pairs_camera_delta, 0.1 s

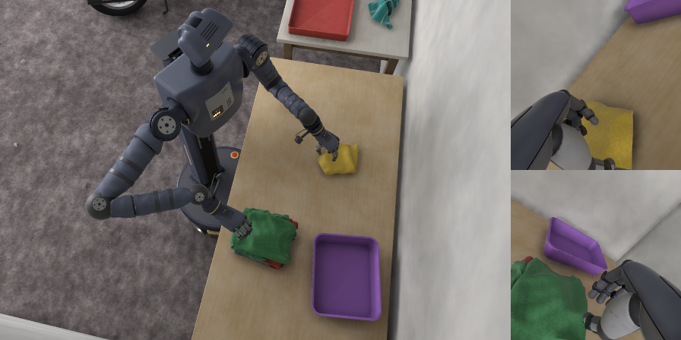R -44 209 1475, 29 56 78, 83 26 -50, 20, tips 15 29 124, 21 65 126, 4 65 125, -13 64 121, -27 66 109. L 314 -59 1752, 14 52 84, -81 -43 40, 36, tips 15 -8 124, 15 -75 126, 6 -44 74, -10 -40 66, -21 -39 60. Base. Camera 2382, -2 -45 -89

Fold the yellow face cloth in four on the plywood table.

R: position x=+0 y=+0 z=+0 grip=-1 thumb thumb_x=+0 thumb_y=-1 thumb_z=+0 index index_x=+0 index_y=+0 index_z=+0 middle middle_x=+0 middle_y=+0 middle_z=+0 ring ring_x=+0 ring_y=+0 ring_z=+0 little little_x=+0 little_y=+0 little_z=+0 | L: position x=-3 y=+2 z=+0 rotation rx=+0.6 ry=+0.8 rz=+2.9 grip=-11 thumb thumb_x=+0 thumb_y=-11 thumb_z=+0 index index_x=+0 index_y=+4 index_z=+0 middle middle_x=+0 middle_y=+0 middle_z=+0 ring ring_x=+0 ring_y=+0 ring_z=+0 little little_x=+0 little_y=+0 little_z=+0 | base forward=+0 left=+0 turn_left=+0.0
